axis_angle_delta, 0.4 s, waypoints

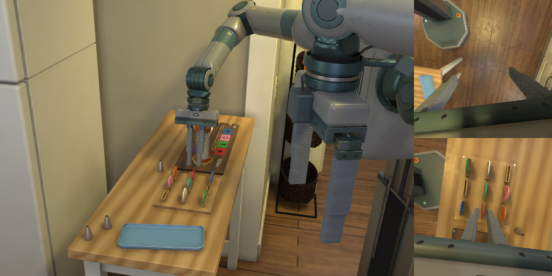R 441 -320 876, 7 24 -97, 95 -30 -1, 20. L 352 434 1214, 0 0 -100, 0 100 0, 128. Base. Camera 564 932 1548, -12 -90 -42, -99 11 3

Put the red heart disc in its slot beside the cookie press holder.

right position: 0.0 0.0 -2.5; rotation: 0.96 0.10 -0.26 0.2
left position: 0.0 -0.1 0.0; rotation: 0.45 -0.89 0.10 0.1
base: 0.0 0.0 0.0
